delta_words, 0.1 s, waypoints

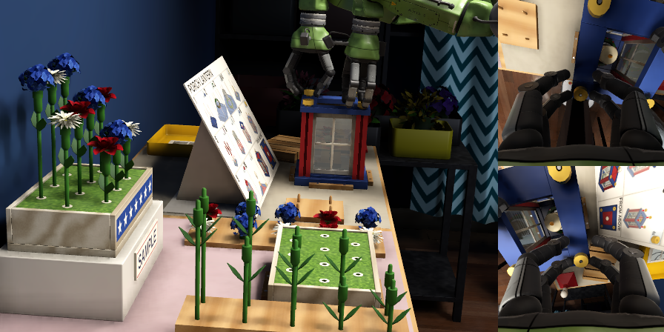R 150 337 1936, -2 100 -6, -97 -1 26, 32, tips 19 -24 146, 18 24 147, -18 21 145, -18 -20 144. L 248 336 1820, -7 100 0, -6 0 100, 32, tips 19 24 147, 18 -24 146, -18 -21 145, -18 22 145. Base. Camera 537, 1 26 96, 100 -3 0

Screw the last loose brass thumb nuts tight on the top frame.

R right 2 up 6 ccw 5 close 3t500501500i500498500m500502502r500498502 L right 1 up 5 near 1 ccw 5 close 3t500498500i500502500m500499502r500501501 B499500500
